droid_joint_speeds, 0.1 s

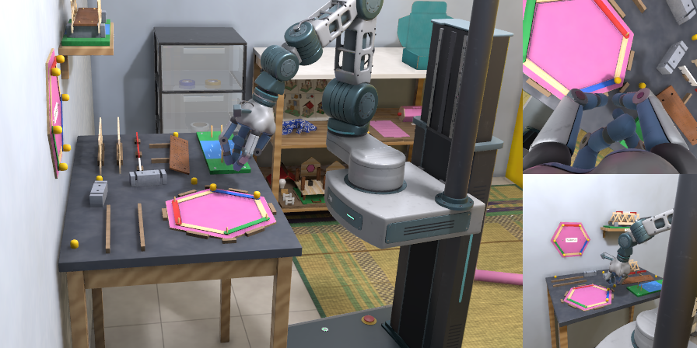R joints 90 -113 -8 132 14 36 113, 402 -98 861, 36 -6 -93, -17 -99 0, 19, tips 0 -18 157, 19 0 157, 0 20 157, 24 0 98. Torso joints 462. Camera 903 1321 1442, -34 -86 -38, -93 35 4

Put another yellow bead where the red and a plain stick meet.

[-0.08, 0.75, 0.44, -0.43, -0.22, 0.00, -0.29, 0.88, 0.000, 0.000, 0.000, 0.000, 0.000, 0.000, 0.000, 0.000, 0.000, 0.000, 0.000, 0.000, 0.000]
